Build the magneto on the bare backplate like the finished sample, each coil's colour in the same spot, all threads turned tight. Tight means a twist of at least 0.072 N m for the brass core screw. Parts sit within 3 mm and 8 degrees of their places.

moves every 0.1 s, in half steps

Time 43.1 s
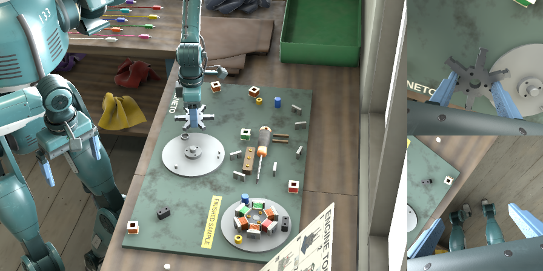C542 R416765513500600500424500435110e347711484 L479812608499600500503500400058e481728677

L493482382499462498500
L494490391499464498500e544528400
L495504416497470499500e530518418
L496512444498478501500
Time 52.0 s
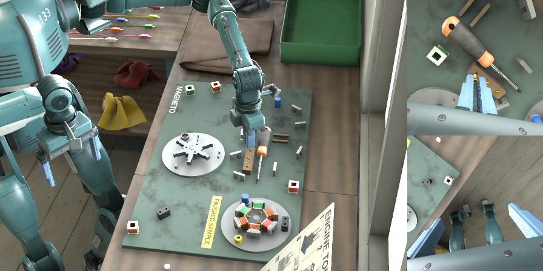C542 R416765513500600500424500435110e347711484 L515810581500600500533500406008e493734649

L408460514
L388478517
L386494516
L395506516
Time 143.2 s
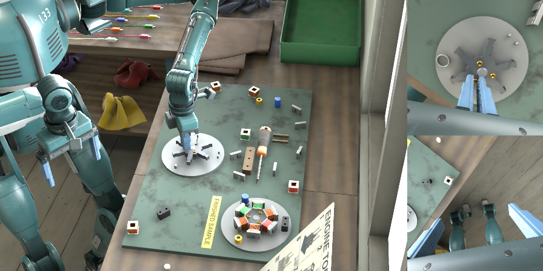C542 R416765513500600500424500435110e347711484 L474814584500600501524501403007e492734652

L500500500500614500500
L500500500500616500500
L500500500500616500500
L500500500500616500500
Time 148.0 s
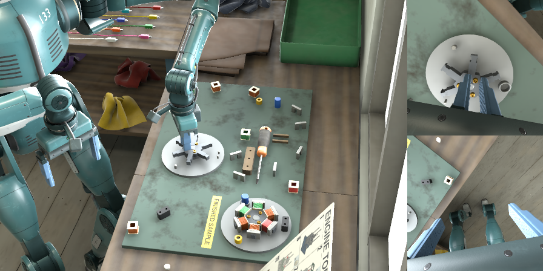C542 R416765513500600500424500435110e347711484 L474813584500600501462499593015e493728649

L500500500500384500500e499502503
L500500500499386498500
L500500500499386498500
L498500501500384500500
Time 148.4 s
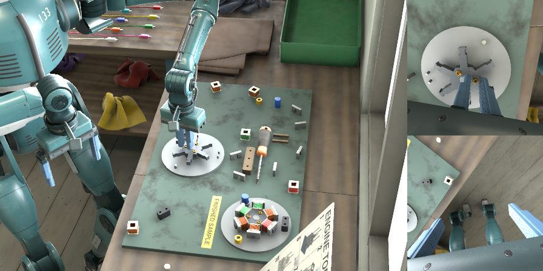C542 R416765513500600500424500435110e347710484 L474813584500600501406500535015e493730650

L500500500500384500500e500502500
L500500500500384500500
L500500500500384500500
L498500501500384500500
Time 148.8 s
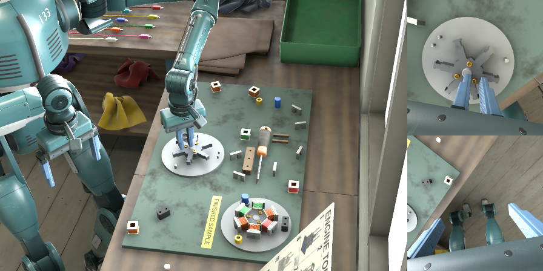C542 R416765513500600500424500435110e347711484 L474813584500600501411500454015e493731650

L500500500500386500500e499504503
L500500500500386500500
L500500500500384500500
L500500500500384500500
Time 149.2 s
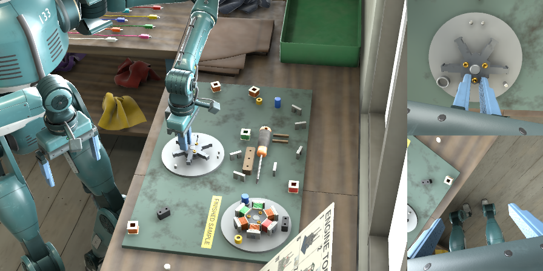C542 R416765513500600500424500435110e347711484 L474813584499600501473501404015e492732651

L500500500499384498500e498504501
L500500500499384498500
L500500500500392500500
L500500500500404500500
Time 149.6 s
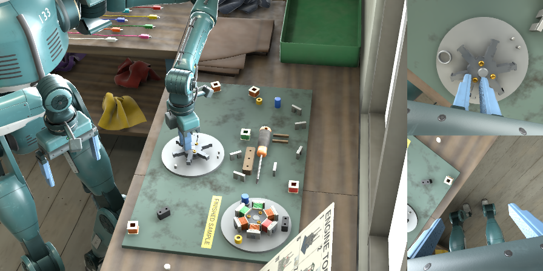C542 R416765513500600500424500435110e347711484 L474813584500600501550501413015e492734652

L500500500500430500484e500500500
L500500500500466500500
hold
L500500500500500500500
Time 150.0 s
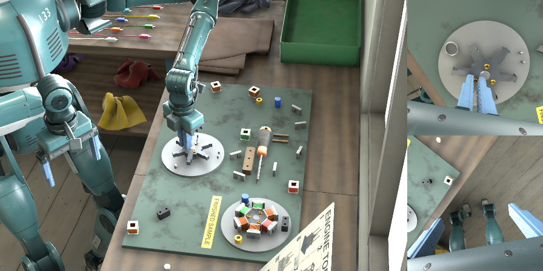C542 R416765513500600500424500435110e347711484 L474813584500600501569501427008e492734652

L500500500500518500500
L500500500500550500500
L500500500500582500500
L500500500500602500500
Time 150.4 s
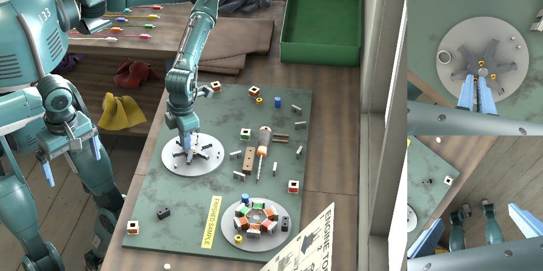C542 R416765513500600500424500435110e347711484 L474813584500600501533501406007e492734652

L502500499500612500500e502492496
L502498499500614500500
L502498499500614500500
L502498499500616500500e502490496
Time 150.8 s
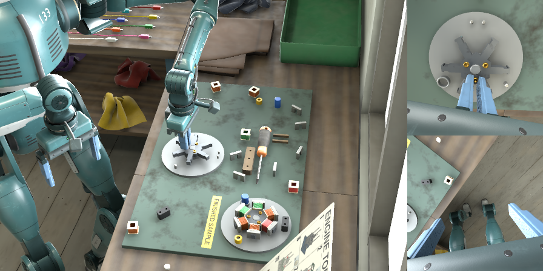C542 R416765513500600500424500435110e347711484 L474814584500600501454501411007e492732651

L502498499500616500500
L502498499500614500500
L501498497498614501500
L501498497498616501500e502490499
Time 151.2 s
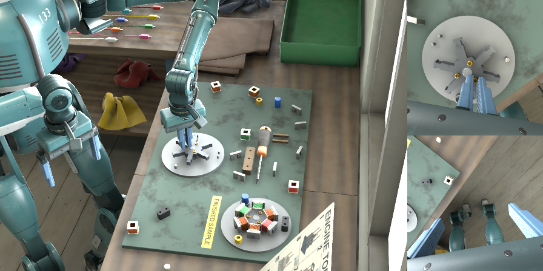C542 R416765513500600500424500435110e347711484 L474813584500600501404500474007e493731650

L501498497500616500500
L498502501502616499500
L501502502500608500500
L499502503500568500500
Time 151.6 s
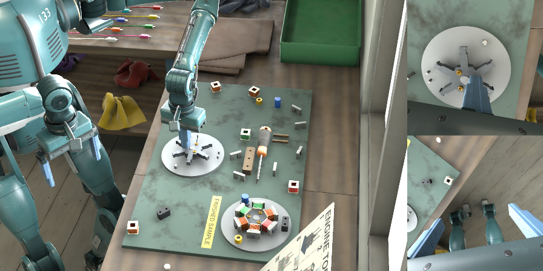C542 R416765513500600500424500435110e347711484 L474813584500600501413499549000e493730650

hold
L498502501500504500500
hold
hold
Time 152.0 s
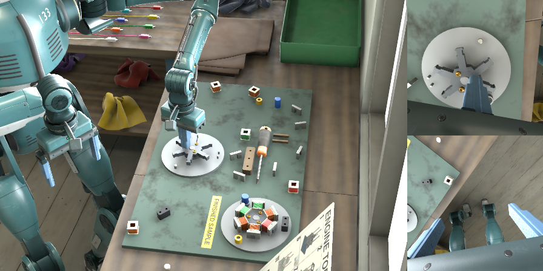C542 R416765513500600500424500435110e347711484 L474813584500600501415500553000e493730650

L500500500500500500516
hold
hold
hold
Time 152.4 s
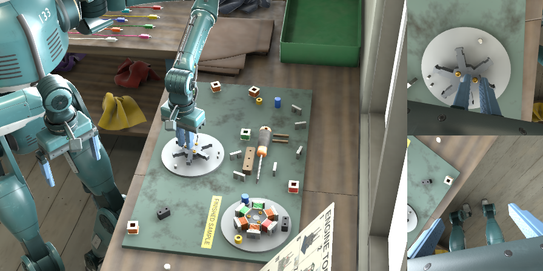C542 R416765513500600500424500435110e347711484 L474813584500600501415500553016e493730650

L500500500500488500500
L500500500500458500500
L500500500500428500500
L500500500498408501500
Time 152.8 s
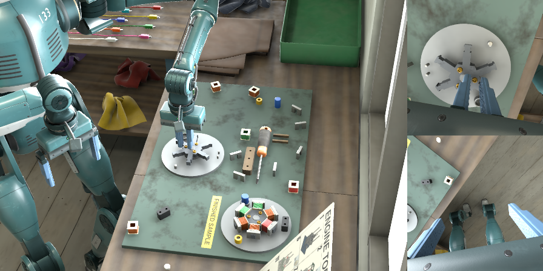C542 R416765513500600500424500435110e347711484 L474813584500600501402500520016e493731650

L500500500498398501500
L500502500500392500500e500502500
L500502500500392500500
L502500499500392500500
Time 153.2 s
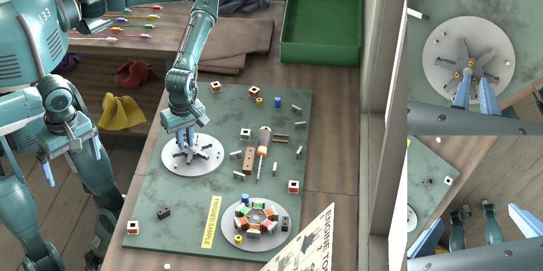C542 R416765513500600500424500435110e347711484 L474814584500600500415500447016e493732651

L501500502500392500500
L500500500500392500500e500502500
L499500498500392500500
L499500498500392500500
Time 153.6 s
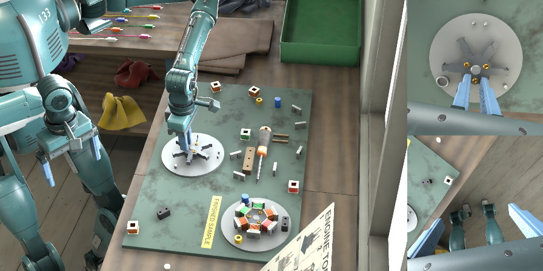C542 R416765513500600500424500435110e347711484 L474813584500600501477501403016e492733651

L500502500500390500500
L501500502498390501500
L500500500498396501500e498502501
L500500500500408500500
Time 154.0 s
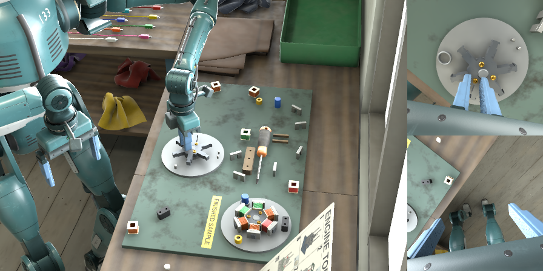C542 R416765513500600500424500435110e347711484 L474814584500600500551500414016e492734652

L500500500500428500484
L500500500500462500500
hold
hold
